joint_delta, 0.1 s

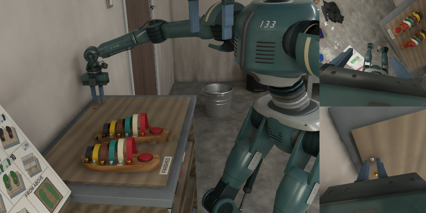R joints 72 70 -90 44 -82 75 -77, 415 -664 35, 0 0 -100, -76 64 1, 22. L joints 149 31 -116 91 -42 99 -127, 390 146 444, 0 0 -100, 0 -100 0, 110. Torso joints 366. Base. Camera 897 823 605, -43 -82 -38, -87 49 -7

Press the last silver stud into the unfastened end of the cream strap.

R487491500488505488496500 B500500500
